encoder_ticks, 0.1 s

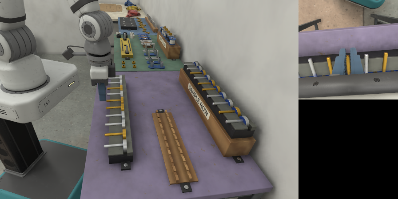R joints 5 10 137 1 33 -29, 397 -29 54, -1 1 -100, -40 92 1, 8. Torso joints 433. Camera 653 -493 404, -17 81 -57, 97 25 7
2107,2167,3608,2054,2424,1719,8,433

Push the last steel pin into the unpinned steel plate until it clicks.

2111,2185,3613,2049,2400,1719,0,433
